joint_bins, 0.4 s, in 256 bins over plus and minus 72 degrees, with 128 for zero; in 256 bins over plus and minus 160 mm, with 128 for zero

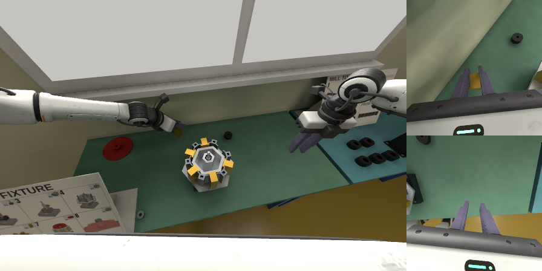R joints 97 68 -105 109 -90 82 -140, 423 -345 177, 0 0 -100, 0 -100 0, 31. L joints 91 38 -122 94 -124 24 -134, 600 119 108, 52 -38 -77, -59 -80 -1, 24. Torso joints 403. Base. Head 1 52. Camera 146 2 605, 62 1 -79, 2 -100 0

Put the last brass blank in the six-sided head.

128 128 128 128 128 128 128 61 145 122 136 152 138 151 135 0 128 128 128 128 128 128
